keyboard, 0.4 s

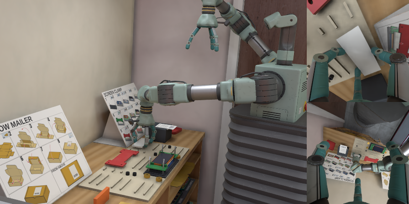R 244 65 1637, 0 100 0, -53 0 -85, 142, tips 0 -82 147, 71 41 147, -71 41 147. L -15 546 1668, -1 100 0, -94 0 33, 70, tips 0 45 147, 36 -22 146, -36 -22 146. Base. Camera 577, 1 20 98, 100 -6 0

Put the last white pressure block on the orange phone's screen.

L> d11 r37 s31 x15
